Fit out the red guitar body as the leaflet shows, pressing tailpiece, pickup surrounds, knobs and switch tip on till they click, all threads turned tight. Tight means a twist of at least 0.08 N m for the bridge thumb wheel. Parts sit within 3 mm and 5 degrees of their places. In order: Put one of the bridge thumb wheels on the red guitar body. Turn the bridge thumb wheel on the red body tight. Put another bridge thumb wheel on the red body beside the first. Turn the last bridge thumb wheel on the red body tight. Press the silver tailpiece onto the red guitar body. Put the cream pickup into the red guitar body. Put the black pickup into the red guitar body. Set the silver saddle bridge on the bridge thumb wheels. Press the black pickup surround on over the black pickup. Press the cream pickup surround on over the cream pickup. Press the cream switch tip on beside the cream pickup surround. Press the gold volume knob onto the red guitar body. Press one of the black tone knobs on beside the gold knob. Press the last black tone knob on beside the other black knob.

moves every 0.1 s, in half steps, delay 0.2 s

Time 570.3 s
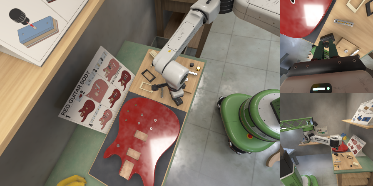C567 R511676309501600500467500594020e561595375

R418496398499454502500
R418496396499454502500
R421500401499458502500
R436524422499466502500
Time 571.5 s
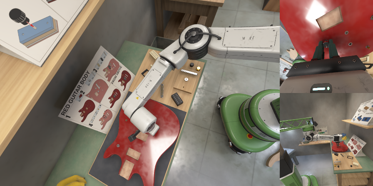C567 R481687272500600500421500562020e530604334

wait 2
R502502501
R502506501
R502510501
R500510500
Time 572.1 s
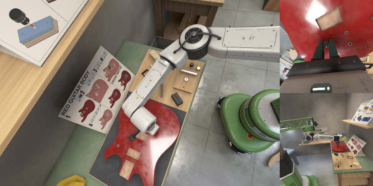C567 R481687272500600500422500562020e530605334

R500510500
R500510500
R500510500
hold
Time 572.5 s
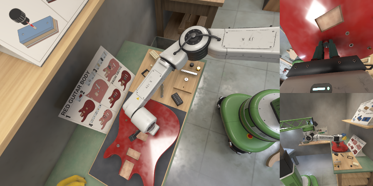C567 R481689272500600500422500562020e530606334

hold
R499500502500542500504
R499500502500584500500e503510503
R500500500500600500500
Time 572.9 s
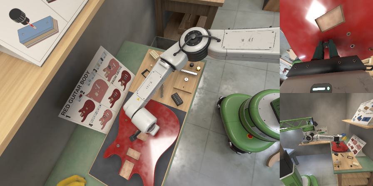C567 R482691272500600500422500562020e530607334

R500500500500602500500
R500500500500602500500
R500500500500602500500
R500500500500604500500
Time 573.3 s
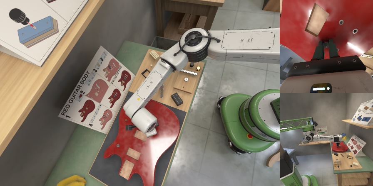C567 R482691272500600500477500597020e531608334

R500500500500604500500
R500500500500602500500
R500500500500602500500
R500500500500602500500
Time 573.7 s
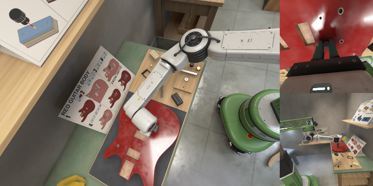C567 R482691272500600500550500587020e531609334

R500500500500604500500e506516502
R500500500498604499500
R501500498498602499500
R501500498500602500500
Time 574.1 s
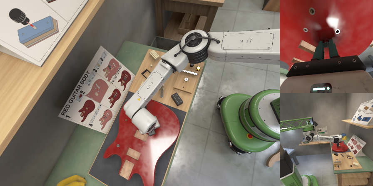C567 R482691272500600500596500529020e532611334

R501500498500596500510
R501500498500562500508
hold
hold
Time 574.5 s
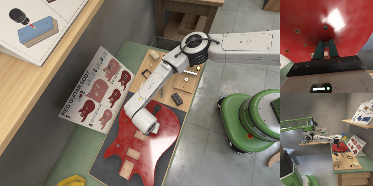C567 R482691272500600500590500457020e532613334

hold
R500498500
R499498502500492500500
R499498502500454500500
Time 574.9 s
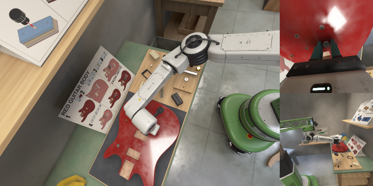C567 R482691272500600500586500448028e532613334

R500500500500412500500
R500500500500390500500
R500500500500386500500
R500498500500386500500
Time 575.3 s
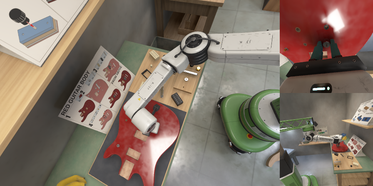C567 R482691272500600500598500479028e532612334

R501498498500386500500
R500498500500386500500
R502500501500386500500
R502500501500388500500
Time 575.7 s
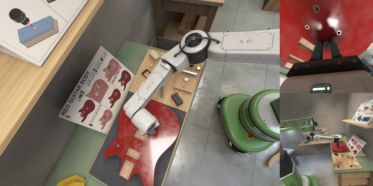C567 R482691272500600500581500558028e531610334

R500500500500386500500
R500498500500386500500
R500498500500386500500
R500498500500386500500
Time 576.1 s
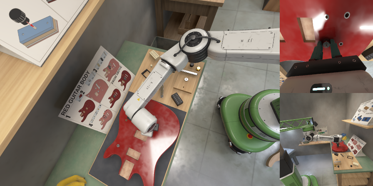C567 R482691272500600500512500599028e531608334

R500500500500386500500
R500500500500386500500
R500500500500386500500
R500500500500388500500
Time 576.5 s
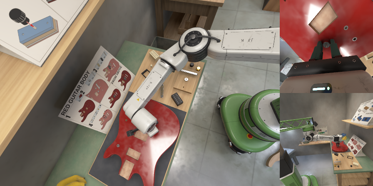C567 R482691272500600500434500575028e530607333

R500498500500388500500
R500498500500386500500
R502500501500386500500
R502500501500386500500e501504502
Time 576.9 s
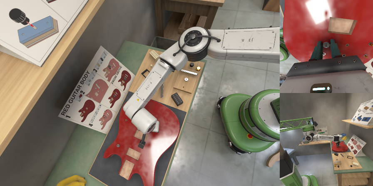C567 R481691272500600500400500502028e530605333

R500498500500386500500
R500500500500386500500
R500500500500386500500
R502500501500386500500
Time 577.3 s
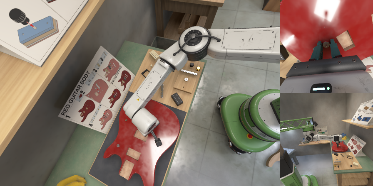C567 R482691272500600500432500427028e530605333

R500498500500386500500
R500498500500386500500
R500500500500394500500
R500500500502432501500
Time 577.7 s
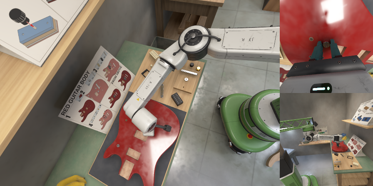C567 R482691272500600500508500400028e530604333

hold
R500498500500496500500
R500498500500500500486
hold
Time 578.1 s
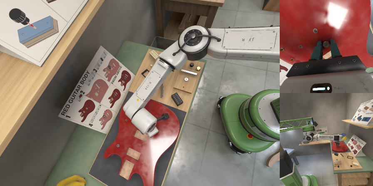C567 R482691272500600500556500417028e529604333

hold
hold
hold
R502500501
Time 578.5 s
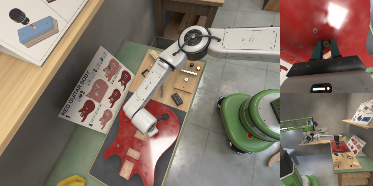C567 R482691272500600500556500417024e529604333

hold
hold
R502500501500546500500
R502500501500594500500
R502500501498614499500
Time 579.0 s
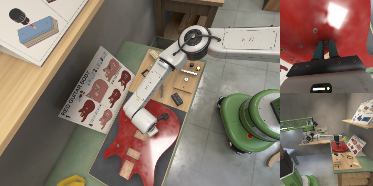C567 R481691272500600500556500417020e529604333

R502500501498614499500
R502500499500614500500
R502500499500614500500e501510498
R501500498498614499500
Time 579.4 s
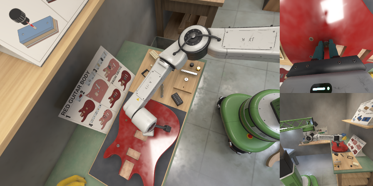C567 R481691272499600500485500401021e530604333

R501500498498614499500
R501500498498614499500
R501500498498614499500
R501500498498614499500
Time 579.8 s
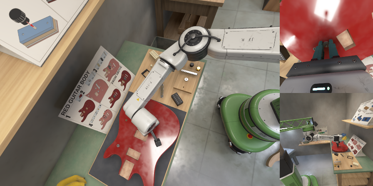C567 R482691272500600500417500445020e530605333

R501500498500614500500
R499500498500614500500
R499500498500614500500
R499500498499614502500e505514504
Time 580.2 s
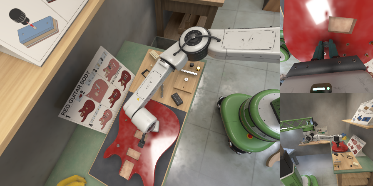C567 R482691272500600500403500525020e530606334

R499500498499614502500
R498500499498614501500
R498500499498614499500
R498500499500614500500
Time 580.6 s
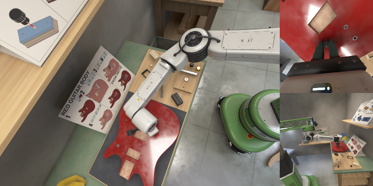C567 R482691272500600500454500589020e531608334

R498500499500612500500
R498500499500612500500
R500500500500614500500
R500500500499614502500
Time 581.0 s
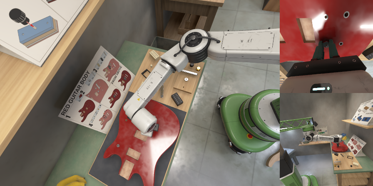C567 R482691272500600500534500594020e531609334

R500500500500614500500
R500500500500614500500
R500500500500614500500
R500500500500614500500
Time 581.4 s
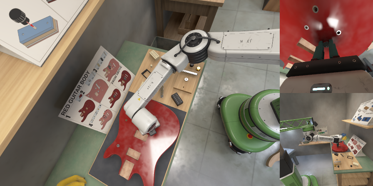C567 R482691272500600500592500538020e532611334

R500500500500606500510
R500500500500568500508
R500500500500526500500
hold
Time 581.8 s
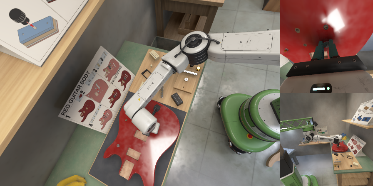C567 R482691272500600500591500459020e532612334

R500500500498492499500
R500500500500454500500
R500500500500412500500
R501498498500390500500
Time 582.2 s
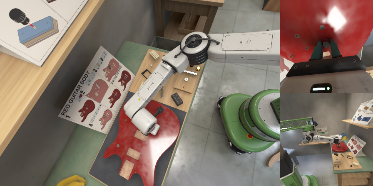C567 R482691272500600500587500450028e532613334

R500498500500386500500
R500498500499386502500
R500500500499386502500
R502500501500386500500
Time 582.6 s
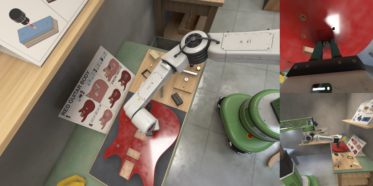C567 R482691272500600500598500520028e532611334

R502500501500386500500
R500498500500386500500
R500498500502386501500
R500500500502386501500
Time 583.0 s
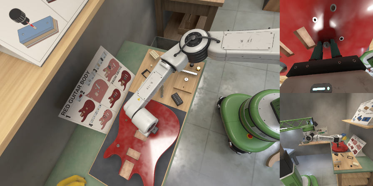C567 R482691272500600500551500586028e531609334

R500500500500386500500e500502500
R500498500500386500500
R500498500500386500500
R500498500500386500500
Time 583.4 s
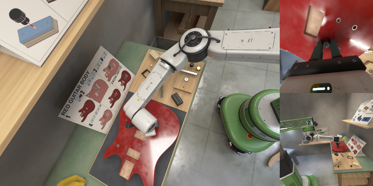C567 R482691272500600500470500595028e531608333

R500500500500388500500
R500500500500388500500
R502500501500386500500
R500500500500386500500
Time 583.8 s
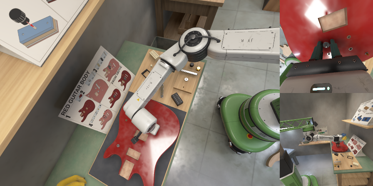C567 R481691272500600500409500542028e530607333

R500498500500386500500
R500498500500386500500
R502500501500386500500
R502500501500386500500
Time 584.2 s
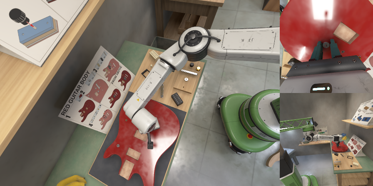C567 R481691272500600500408500461028e530605333

R500500500500386500500
R500498500500386500500
R500498500500386500500
R500498500500386500500
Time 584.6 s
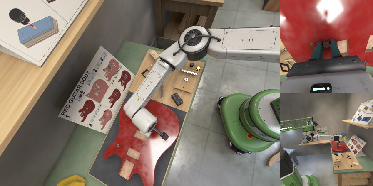C567 R482691272500600500467500405028e530605333

R500500500502394501500
R500500500502434501500
R500500500500474500500
hold
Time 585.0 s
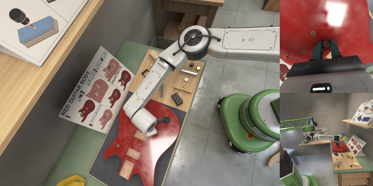C567 R482691272500600500547500411028e529604333

R502498501500500500486
hold
hold
R500500500
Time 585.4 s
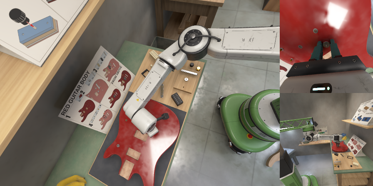C567 R482691272500600500557500417028e529604333

hold
hold
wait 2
R500500500500548500500
R500500500500594500500e502510501
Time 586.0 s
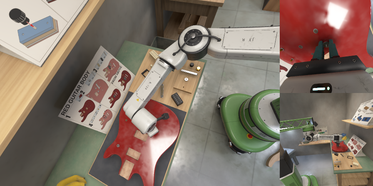C567 R482691272500600500556500417020e529604333

R500500500500612500500
R500500500498612499500
R500500500498614501500
R501500498500614500500
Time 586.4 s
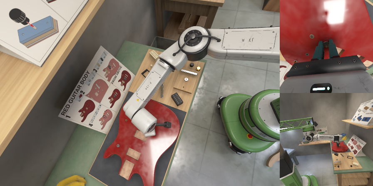C567 R482691272500600500506500400020e530605333

R501500498500614500500
R501500498500614500500
R501500498500614500500
R501500498499614502500
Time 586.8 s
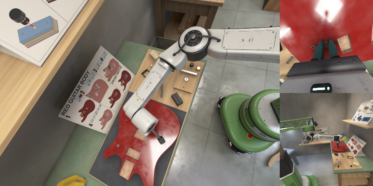C567 R482691272500600500430500429020e530605333

R501500498498614501500
R501500498498614499500
R501500498500614500500e504512501
R499500498500614500500
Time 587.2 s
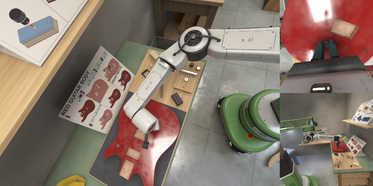C567 R482691272500600500400500504020e530606333

R499500498498614499500
R498500499499614502500
R498500499499612502500
R498500499500612500500
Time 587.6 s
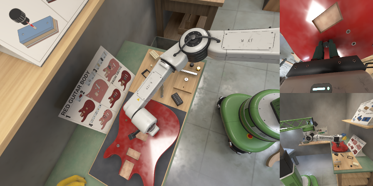C567 R482691272500600500436500577020e531608333

R498500499500614500500
R498502499499614502500
R498502499499614502500
R498502499500614500500
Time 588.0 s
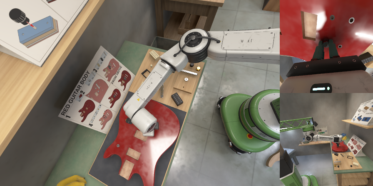C567 R482691272500600500514500599020e531609334

R500502500500614500500
R500502500500614500500
R500502500500614500500e506516502
R500502500500614500500
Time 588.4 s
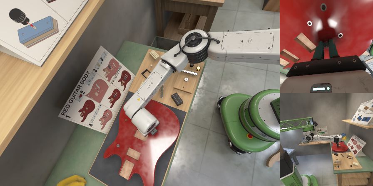C567 R482691272500600500583500556020e531610334

R500502500500614500500
R500502500500606500510
R500502500500568500508
hold
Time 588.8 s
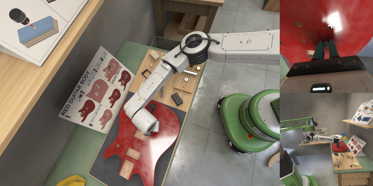C567 R482691272500600500597500476020e532612334

R500502500500504500500
R500500500
hold
R500498500499492502500
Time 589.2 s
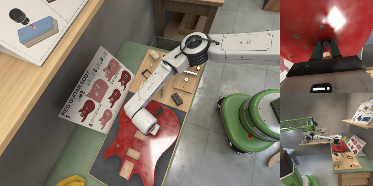C567 R482691272500600500586500448030e532613334

R500498500500454500500
R500498500500412500500
R500500500500390500500
R502500501500386500500
